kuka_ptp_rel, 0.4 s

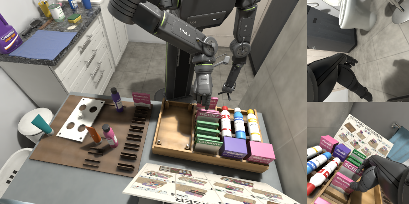R joints 115 36 -132 124 43 -73 133, 518 -150 925, 22 9 -97, 87 -46 16, 17, tips 12 19 105, 13 59 105, 5 37 62, -8 34 55, -17 33 50. L joints 13 13 -106 20 65 -54 135, 83 319 391, -47 -15 -87, 25 -97 3, 81, tips 13 10 103, 18 -89 104, 3 -90 105, -11 -90 102, -24 -88 86. Torso joints 683. Base. Camera 853 -417 1428, -62 12 -78, 24 97 -4

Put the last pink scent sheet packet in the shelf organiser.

R: PTP_REL {A1 4.86, A2 21.23, A3 2.57, A4 2.57, A5 18.30, A6 5.96, A7 -24.03}
L: PTP_REL {A1 0.41, A2 1.13, A3 -0.37, A4 2.39, A5 -0.47, A6 -0.49, A7 1.30}
SET_torso({t1 -1.2})
